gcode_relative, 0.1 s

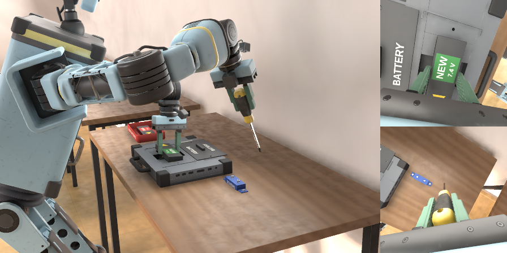R 543 -272 283, 34 12 -93, 78 -60 20, 33. L 374 67 61, -9 -15 -98, -97 -19 12, 52. Base. Camera 172 -1446 584, 18 94 -28, 98 -20 -5

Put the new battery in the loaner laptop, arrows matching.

T1 G91 G1 X0.0 Y0.0 Z0.0 A0.0 B0.0 C0.0 S0.2
T2 G91 G1 X0.4 Y-0.1 Z-1.4 A-1.0 B-0.2 C0.0 S41.6
